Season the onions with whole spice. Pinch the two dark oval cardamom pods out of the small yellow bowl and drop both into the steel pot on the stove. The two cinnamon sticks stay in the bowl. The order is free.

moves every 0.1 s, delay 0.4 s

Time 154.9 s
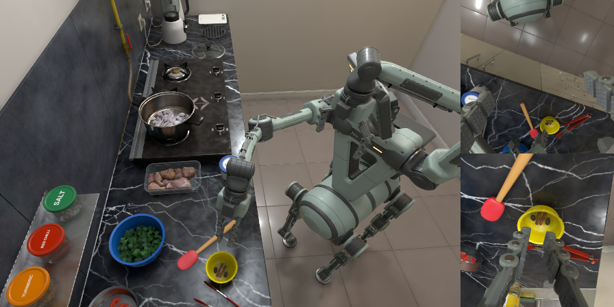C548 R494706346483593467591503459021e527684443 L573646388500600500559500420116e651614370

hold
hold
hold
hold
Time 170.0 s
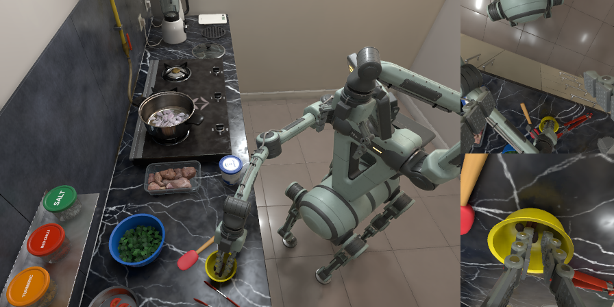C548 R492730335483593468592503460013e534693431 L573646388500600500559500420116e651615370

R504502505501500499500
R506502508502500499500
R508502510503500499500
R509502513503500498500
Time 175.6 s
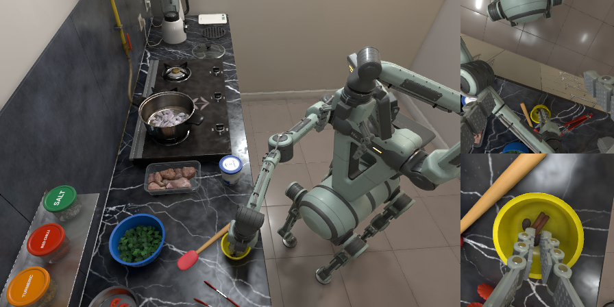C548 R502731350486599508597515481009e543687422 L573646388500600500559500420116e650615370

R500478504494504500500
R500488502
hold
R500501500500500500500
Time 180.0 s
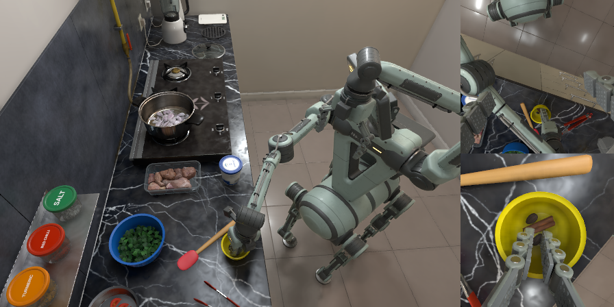C548 R504731350487599508591508541011e544687421 L573646388500600500559500420116e650615370

R501500502503483500500
R501500501503483500500
R501500501503483501500
R501500502502485501500
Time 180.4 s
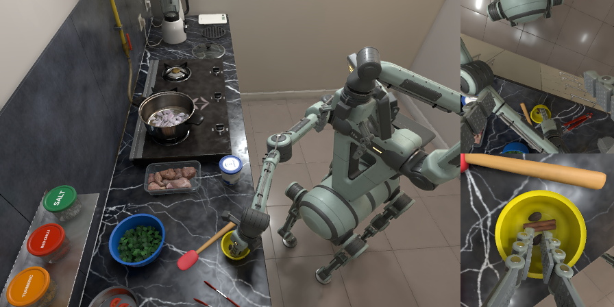C548 R505731350484598509576506565011e542687423 L573646388500600500560500420116e650615370

R500500501501491501500
R500500500
hold
hold
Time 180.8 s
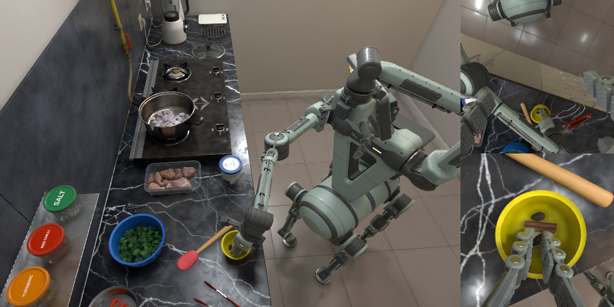C548 R505731350480598509556503583011e540688425 L573646388500600500559500420116e650615370

R500500500501502499500
R500501500502507499500
R501501500503511499500
R501502501502509499500
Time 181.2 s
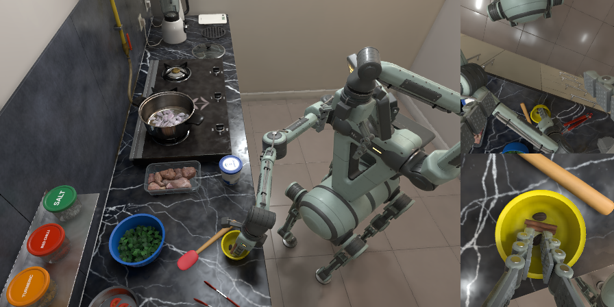C548 R505731351479597508549503587011e538688426 L573646388500600500559500420116e650615370

R500503500501503500500
hold
R500503500
R500502500500500500497
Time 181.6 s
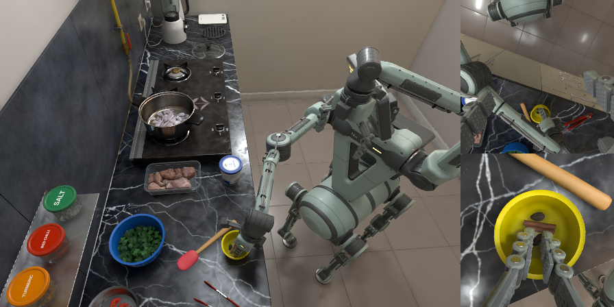C548 R505731351481597513557500582011e543687422 L573646388500600500559500420116e650615370

hold
hold
hold
hold
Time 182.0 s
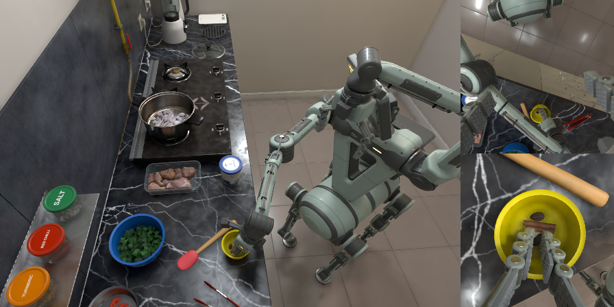C548 R506731351481597514559499580011e544687421 L573646388500600500559500420116e650615370

hold
hold
hold
R500500500
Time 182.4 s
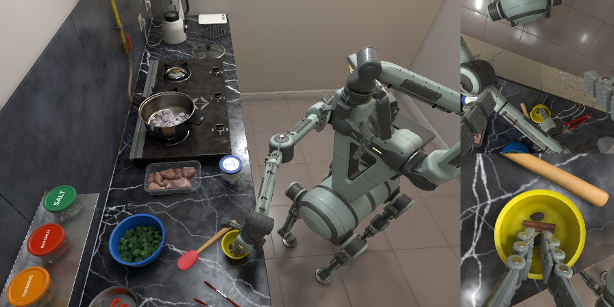C548 R506731351481597514559500580010e544687421 L573646388500600500559500420116e650615370

R500498500
R500494500500501499500
R500489500498503498500
R498483502496507497500
R496477505494511497500
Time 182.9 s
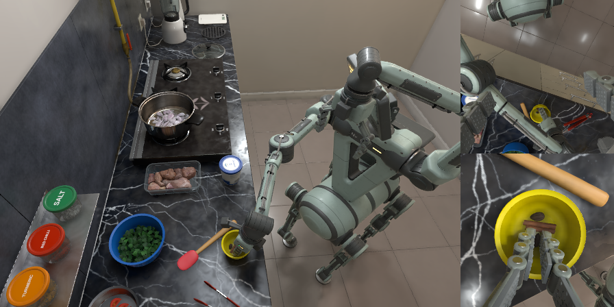C548 R505731351482597514559499580008e544687421 L573646388500600500559500420116e650615370

R496471506492514497500
R496471506492514498500
R497482504496509499500
hold
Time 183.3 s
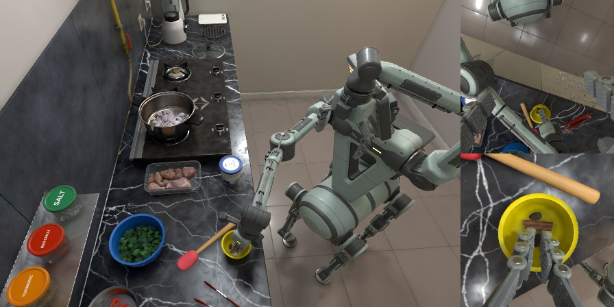C548 R505725351486598512566501575008e544684421 L573646388500600500559500420116e650615370

hold
R500501500500500500500
hold
hold
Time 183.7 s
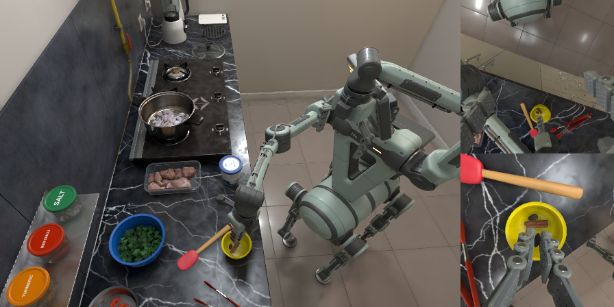C548 R504715354489599505577505564008e540680426 L573646388500600500559500420116e650615370

R499491501500501500500
R498482504
R494476513499503500500
R488475524499506501500e482489523
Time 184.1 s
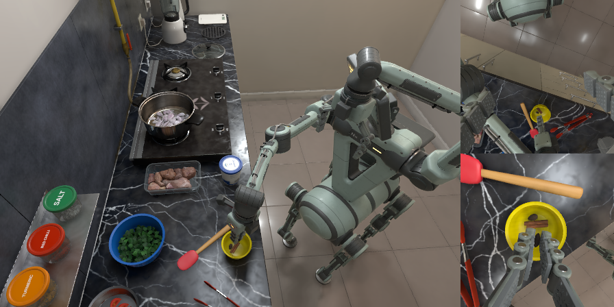C548 R504716354490599505577505564008e540680426 L573646388500600500559500420116e650615370

R482477534499507501500
R480478540498508500500e473493538
R479480543498509500500e476488542
R479480544499509500500e482481544
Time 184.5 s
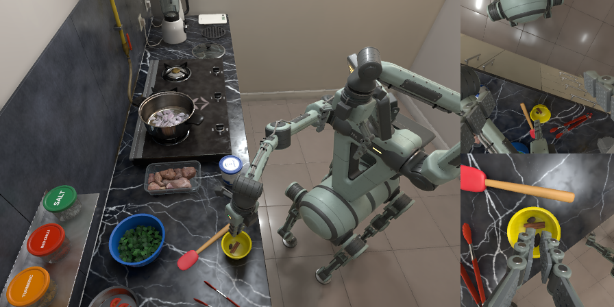C548 R502708358489599504579506560008e540677427 L573646388500600500559500420116e650615370

R479480543499510500500e487478542
R479480543498511500500e491477541
R479480543498511500500e496476541
R479480543499511500500e499479535
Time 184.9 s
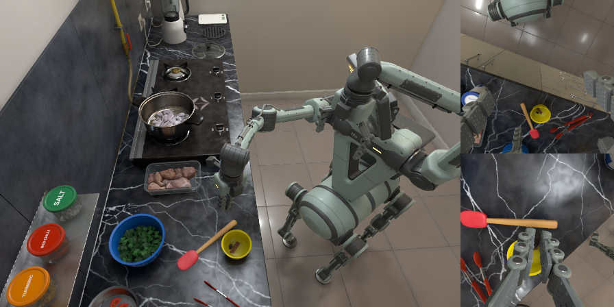C548 R493698376488599503586509550008e529672444 L573646388500600500560500420116e651615370

R479479543499511501500e500481533
R479481543498511501500e500486531
R478482544498511500500e500491528
R478483544498511500500
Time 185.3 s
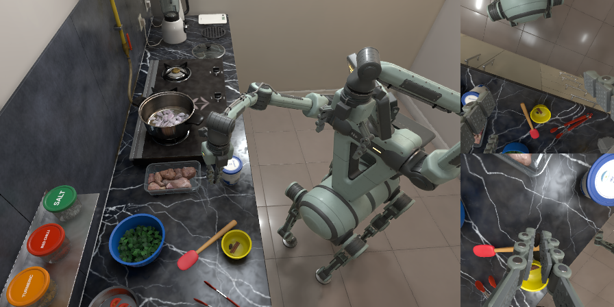C548 R484689395488599502593511534008e525662463 L573646388500600500559500420116e650615370

R478484544498511501500
R478487545499511501500
R477490546499511501500
R477493546499511501500
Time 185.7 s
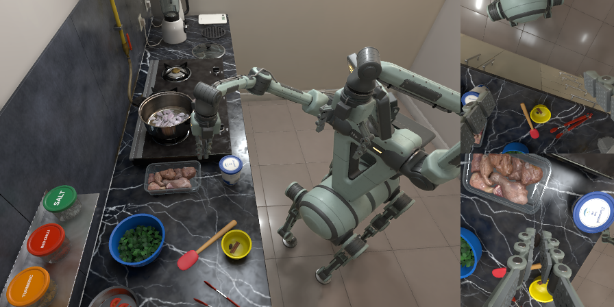C548 R474680417488599501598512515008e525656480 L573646388500600500559500420116e650615370

R477495546498510501500e502499522
R477496546498510501500
R478498546499509501500
R477500547499508501500
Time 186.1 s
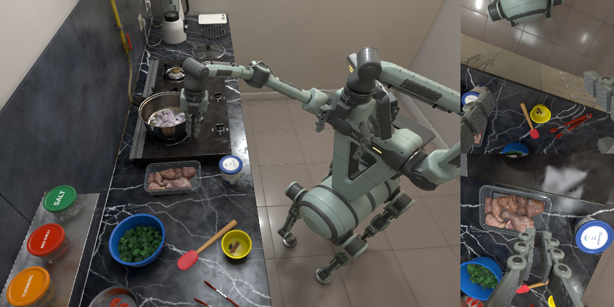C548 R464675438486599500599514498008e525656490 L573646388500600500559500420116e651615370

R477502547499508501500
R477506545499507501500
R479516541500504501500
R482526536501502500500e499513519
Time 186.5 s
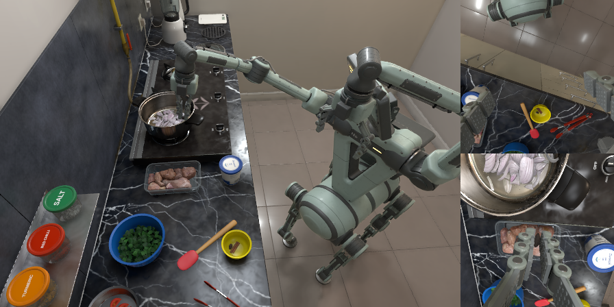C548 R455674456485599499598514486008e525656497 L573646388500600500559500420116e650615370

R487531525e500514522
R493531514
R497525507
R498517505
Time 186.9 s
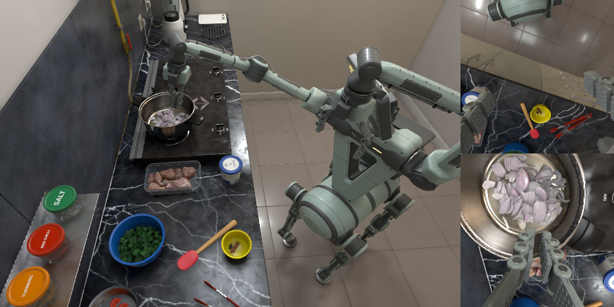C548 R446679476485599499596515477008e525659503 L573646388500600500559500420116e650615370

R499509503
hold
hold
R500499499
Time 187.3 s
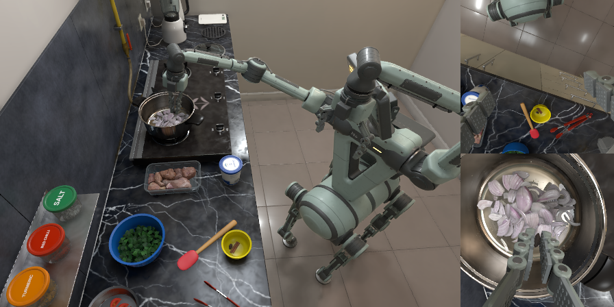C548 R443691482485599500596515477008e524666511 L573646388500600500559500420116e651614369

R500499499500500500513
R500500500
hold
hold
hold
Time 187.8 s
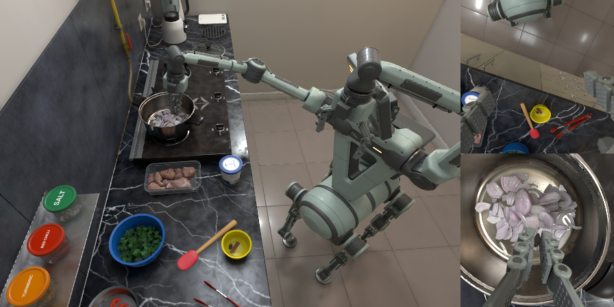C548 R443693483485599500596515477008e524667512 L573646388500600500559500420116e651614369

hold
hold
hold
hold
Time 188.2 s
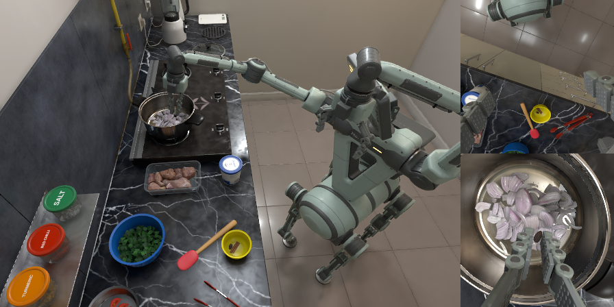C548 R443693483485599500596515477021e524667512 L573646388500600500559500420116e651614369

hold
R501491497500500500496
R503481494
R505471490
R507467487
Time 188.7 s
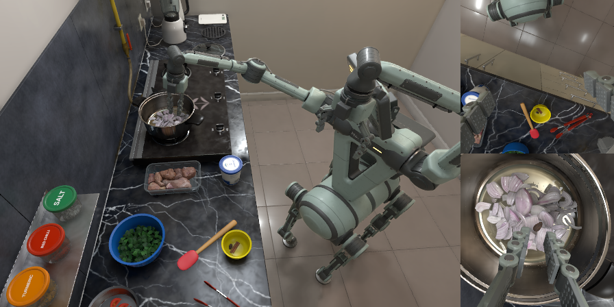C548 R443693483485599500596515477021e524667512 L573646388500600500559500420116e651614369

R512469476500501501500
R517475465e504485484
R521484458499502500500e503489488
R522493454498503500500e501495492
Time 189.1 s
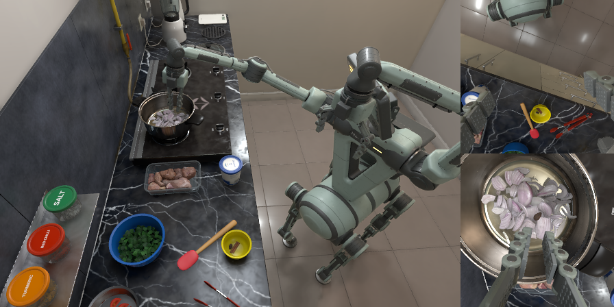C548 R445683479485599499596515477017e524663508 L573646388500600500559500420116e651614370

R522499454498504500500
R522501454498505500500
R523502453497505500500
R523504453497504501500
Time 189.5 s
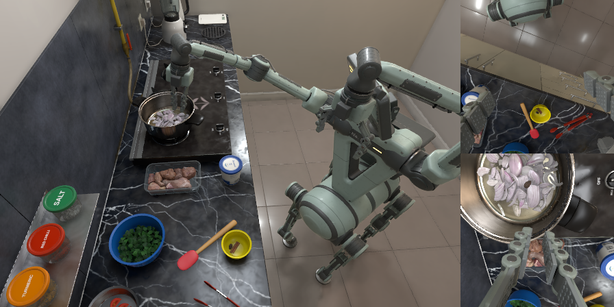C548 R452674463484599499595515474017e526657501 L573646388500600500559500420116e650615370

R522506454497505501500e500498487
R522508454497505500500e501497485
R522510455497505500500
R522513455496506500500
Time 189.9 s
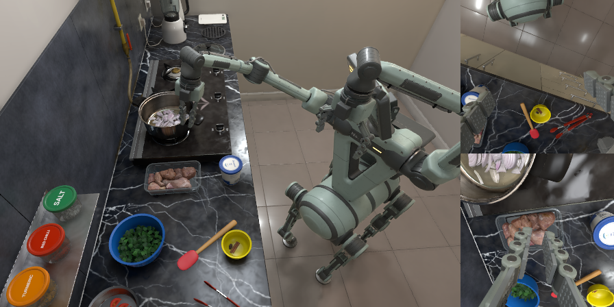C548 R463674440482598497593516466017e525657495 L573646388500600500559500420116e650615370

R521516456496506500500
R521518457497505500500e499503482
R521519457497505501500e500502481
R521520457497506501500e500503479
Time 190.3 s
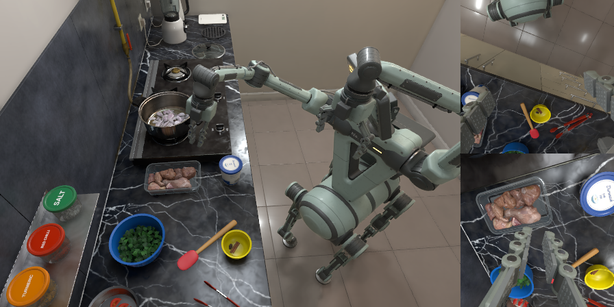C548 R472678422481598495590515459017e525656490 L573646388500600500559500420116e650615370

R521520457497506500500e501504477
R520520457496505500500e501506475
R520521458497505501500e503506474
R521520458497505501500e504506472
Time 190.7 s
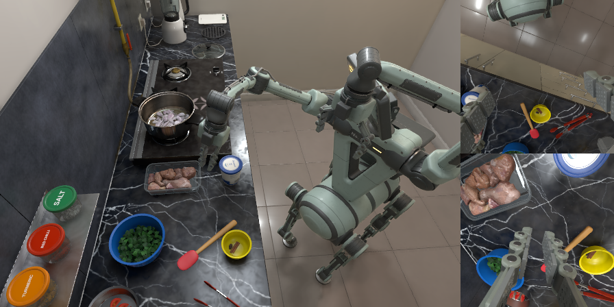C548 R482688399479597492585514449017e524658478 L573646388500600500559500420116e650614370

R521520457497505501500e506505470
R520520457497504500500e508505468
R520520458497504500500
R520521459497504501500
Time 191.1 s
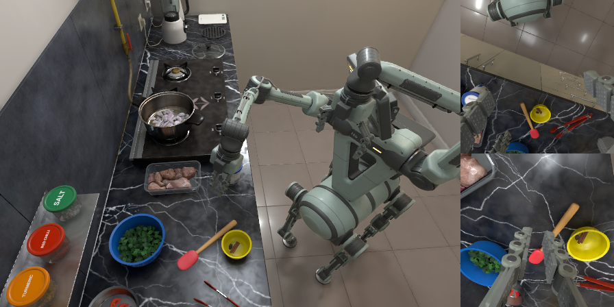C548 R489696383477597490581513443017e525660469 L573646388500600500559500420116e650615370

R517523466498503501500
R512524475498502501500
R506523487
R502519495
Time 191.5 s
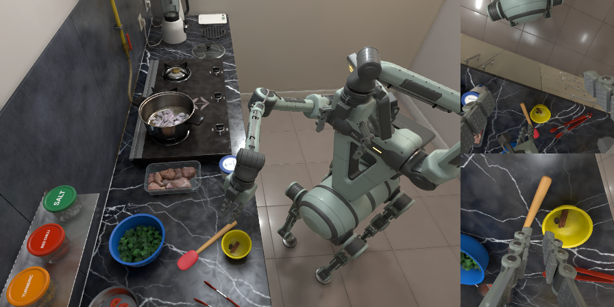C548 R498705364476596488577511437017e528662454 L573646388500600500559500420116e650615370

R501510499
R500503500
hold
hold
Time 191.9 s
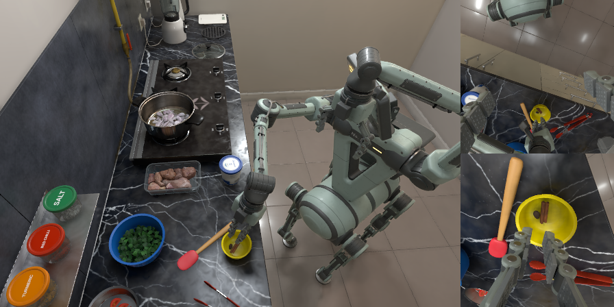C548 R503716354475596487575511434017e530668445 L573646388500600500559500420116e651615370

R501507500496500503500e495498510
R502515500492500506500
R502519502490499508500
R502520503490499508500
R502519504492499506500
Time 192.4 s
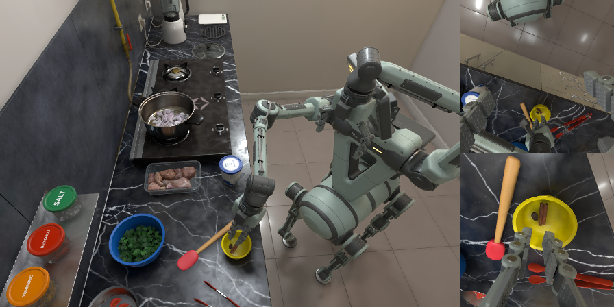C548 R503717354475596487575511434017e529669446 L573646388500600500559500420116e650615370

R501516503495499504500
R499512502
R499509501
R500505500
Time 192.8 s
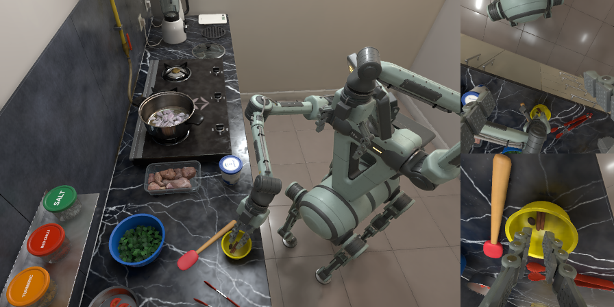C548 R504725355463589472574510434017e523671457 L573646388500600500559500420116e650615370

R501502499
R502500498500505497500
R503500497501510494500e505498489
R503500495501512491500
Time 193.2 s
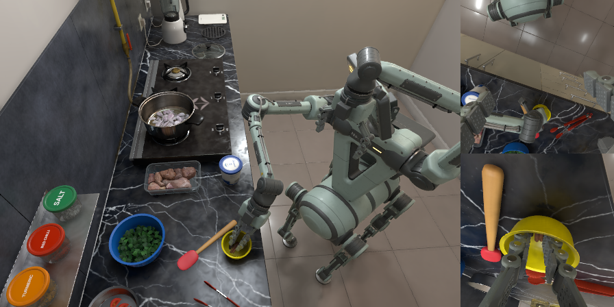C548 R504730355461587469574510434017e522673459 L573646388500600500559500420116e650615370

R503500495500512489500
R502500496498512488500
R501498496497510489500
R500496498501502491500
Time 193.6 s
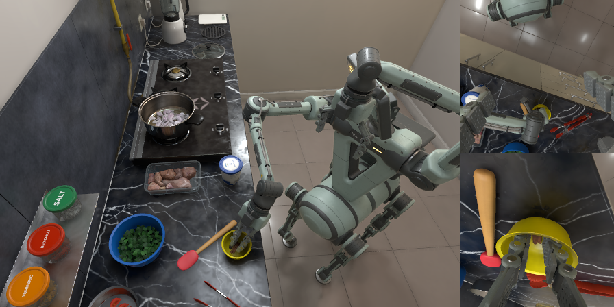C548 R504731355463589473569507428017e523673456 L573646388500600500559500420116e650615370

R499494499504494494500
R499496499503494497500
R500498500
hold
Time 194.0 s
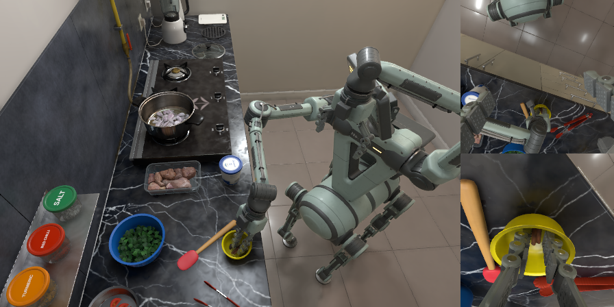C548 R505730352476594477556494417017e525675451 L573646388500600500559500420116e650615370

hold
R495498503498498494500
R492497505496494489500
R493498504498484494500
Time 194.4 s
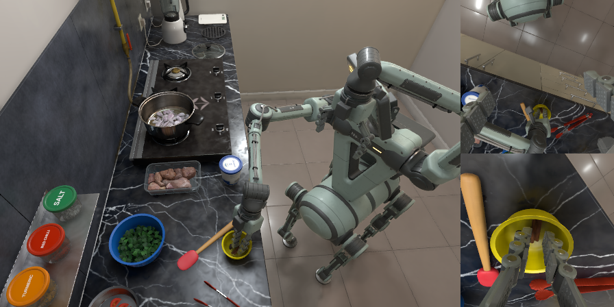C548 R505729352482596479561494421017e525676450 L573646388500600500559500420116e650615370

R498500501501472504500e499501501
R501500499503463510500
R500499500503459511500
R500500500503457511500
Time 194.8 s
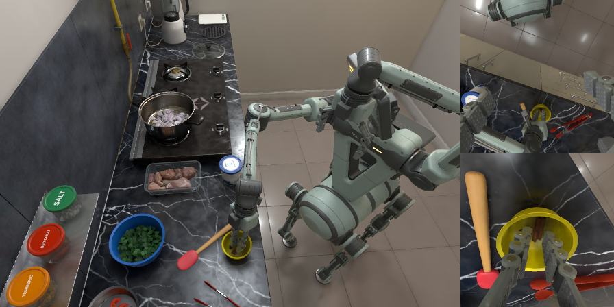C548 R503728353490596475563487424017e524678452 L573646388500600500559500420116e650615370

R500500500502458512500e499500501
R501500500502461511500
R499500501502466509500
R497503502502474507500
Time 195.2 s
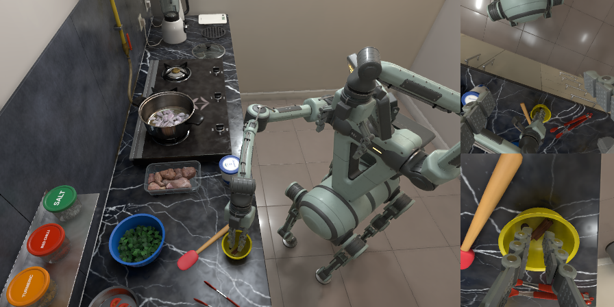C548 R503727354494596474594497465017e524679452 L573646388500600500559500420116e650615370

R496504503501481505500
R498502502501490503500
R499500500500497501500
hold
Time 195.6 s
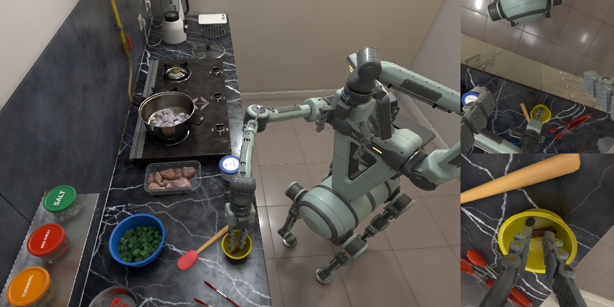C548 R503727354494596474596513524017e523680452 L573646388500600500559500420116e650615370

hold
R500500500500500500506
hold
hold
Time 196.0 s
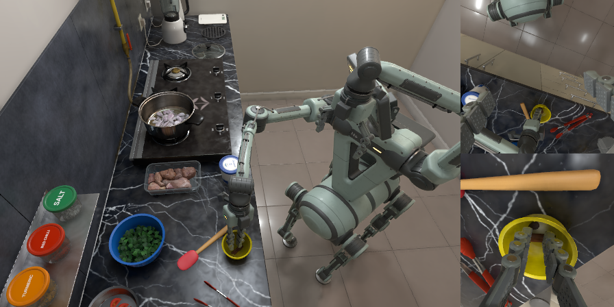C548 R502728354493596474590517541017e523681453 L573646388500600500559500420116e650615370

hold
hold
R500499502496500499500e496499512
R499499504491499498500
R498501504491498497500
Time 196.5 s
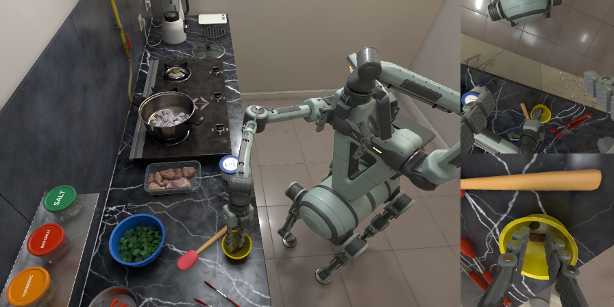C548 R502728354493596474590517541023e523681453 L573646388500600500559500420116e650615370

R498504501493498497500
R499506500
R500505500499500499500
R501503500
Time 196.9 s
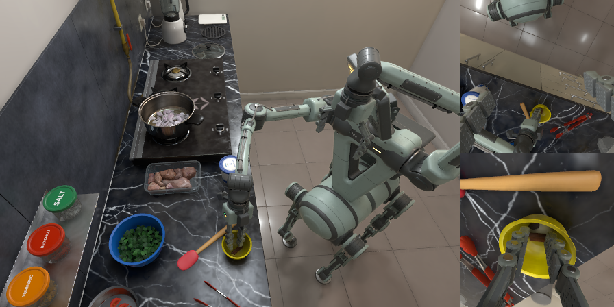C548 R502728355495595468590519540023e521681458 L573646388500600500559500420116e650615370

R500503500
hold
R500503500500500500490
hold
